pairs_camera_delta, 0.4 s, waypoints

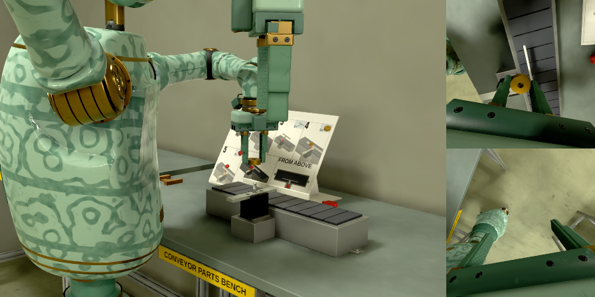R 52 -49 568, -2 98 18, 2 18 -98, 110. L 78 24 1320, -1 98 19, 96 -5 28, 35. Base. Camera 442, 2 -98 -18

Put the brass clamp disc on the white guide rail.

R: position x=+0 y=+0 z=+0 rotation rx=+0.1 ry=+0.0 rz=+0.0 | L: position x=-10 y=+30 z=-45 rotation rx=-0.6 ry=+2.7 rz=+0.7 grip=-35 | base forward=+0 left=+0 turn_left=+0.0
